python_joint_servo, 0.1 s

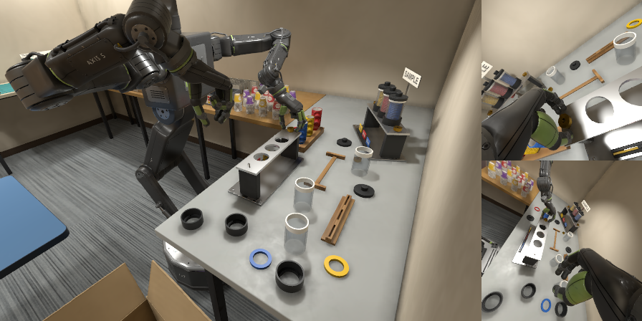R joints 128 81 -107 97 124 -83 -43, 402 -371 363, -1 0 -100, 46 89 -1, 18, tips 15 30 124, 24 63 125, 6 63 125, -10 40 66, -21 39 60. L joints 94 36 -111 121 44 -72 95, 458 96 150, 0 0 -100, -100 3 0, 40, tips 15 -19 125, 24 -74 125, 7 -74 126, -10 -40 66, -22 -39 60. Torso joints 466. Base. Camera 700 -810 573, -40 75 -53, 90 44 -6
right.servo_j([2.233, 1.417, -1.873, 1.700, 2.165, -1.442, -0.751])
right.gripper.move(0.018)
right.move_thumb(0.015, 0.030, 0.124)
right.move_index(0.024, 0.063, 0.125)
right.move_middle(0.006, 0.063, 0.125)
right.move_ring(-0.010, 0.040, 0.066)
right.move_little(-0.021, 0.039, 0.060)
left.servo_j([1.639, 0.635, -1.929, 2.105, 0.772, -1.255, 1.658])
left.gripper.move(0.040)
left.move_thumb(0.015, -0.019, 0.125)
left.move_index(0.024, -0.074, 0.125)
left.move_middle(0.007, -0.074, 0.126)
left.move_ring(-0.010, -0.040, 0.066)
left.move_little(-0.022, -0.039, 0.060)
torso.move(0.466)
base.move(0.000, 0.000, 0.000)

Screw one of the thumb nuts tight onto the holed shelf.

right.servo_j([2.231, 1.419, -1.875, 1.703, 2.164, -1.439, -0.752])
left.servo_j([1.588, 0.487, -1.864, 2.028, 0.864, -1.586, 2.039])
left.move_thumb(0.016, -0.019, 0.124)
left.move_middle(0.007, -0.075, 0.126)
left.move_ring(-0.010, -0.040, 0.065)
left.move_little(-0.021, -0.039, 0.059)
torso.move(0.467)
